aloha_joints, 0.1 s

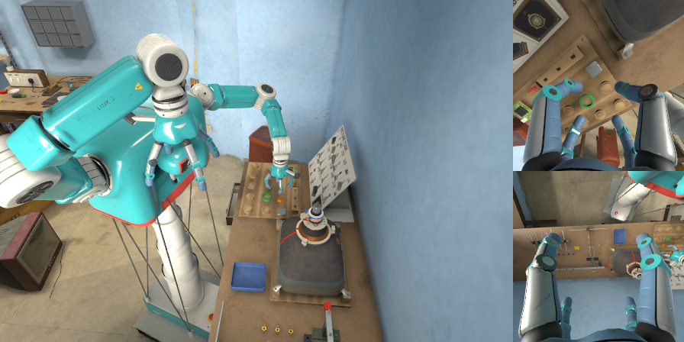R joints 133 68 -86 87 133 -113 -7, 365 -245 1418, 0 0 -100, 48 88 1, 126, tips 0 -73 123, 72 0 123, 0 72 123, -72 0 123. L joints 44 68 -63 117 -110 77 -4, 367 319 899, -1 0 -100, 48 -88 0, 63, tips 0 39 123, 38 0 123, 0 -38 123, -38 0 123. Torso joints 538. Base. Camera 706 -630 1806, -33 70 -63, 91 42 -1
[0.763, 1.187, -1.102, 2.034, -1.926, 1.349, -0.072, 0.50, 0.000, 0.039, 0.123, 0.038, 0.000, 0.123, 0.000, -0.038, 0.123, -0.038, 0.000, 0.123, 2.324, 1.188, -1.496, 1.522, 2.315, -1.976, -0.128, 1.00, 0.000, -0.073, 0.123, 0.072, 0.000, 0.123, 0.000, 0.072, 0.123, -0.072, 0.000, 0.123, 0.538, 0.000, 0.000, 0.000]

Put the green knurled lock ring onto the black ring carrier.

[0.600, 1.256, -1.105, 2.049, -2.014, 1.230, 0.112, 0.50, 0.000, 0.039, 0.123, 0.038, 0.000, 0.123, 0.000, -0.038, 0.123, -0.038, 0.000, 0.123, 2.325, 1.187, -1.496, 1.522, 2.314, -1.976, -0.127, 1.00, 0.000, -0.073, 0.123, 0.072, 0.000, 0.123, 0.000, 0.072, 0.123, -0.072, 0.000, 0.123, 0.538, 0.000, 0.000, 0.000]
